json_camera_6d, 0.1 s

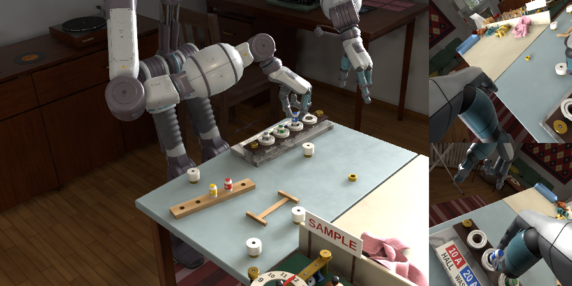R 266 -95 1706, 6 86 50, 89 19 -42, 7, tips 22 38 153, 24 75 155, 9 56 79. L 466 -174 1728, 6 86 51, -39 -45 80, 84, tips 22 13 152, 22 -129 153, 9 -54 93. Base. Camera 1673, -6 -86 -51
{"right": {"position": [0.266, -0.095, 1.706], "rotation": [0.456, -0.471, 0.755, 0.888, 0.186, -0.420], "gripper": 0.007, "thumb": [0.022, 0.038, 0.153], "index": [0.024, 0.075, 0.155], "middle": [0.009, 0.056, 0.079]}, "left": {"position": [0.466, -0.174, 1.728], "rotation": [-0.919, 0.245, -0.310, -0.391, -0.448, 0.804], "gripper": 0.084, "thumb": [0.022, 0.013, 0.152], "index": [0.022, -0.129, 0.153], "middle": [0.009, -0.054, 0.093]}, "base": [0.000, 0.000, 0.000]}

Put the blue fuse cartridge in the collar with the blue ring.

{"right": {"position": [0.267, -0.092, 1.708], "rotation": [0.455, -0.471, 0.755, 0.888, 0.185, -0.420], "gripper": 0.000, "thumb": [0.022, 0.047, 0.151], "index": [0.026, 0.065, 0.152], "middle": [0.009, 0.056, 0.078]}, "left": {"position": [0.466, -0.174, 1.728], "rotation": [-0.919, 0.245, -0.310, -0.391, -0.448, 0.804], "gripper": 0.085, "thumb": [0.022, 0.014, 0.152], "index": [0.022, -0.130, 0.153], "middle": [0.009, -0.054, 0.093]}, "base": [0.000, 0.000, 0.000]}
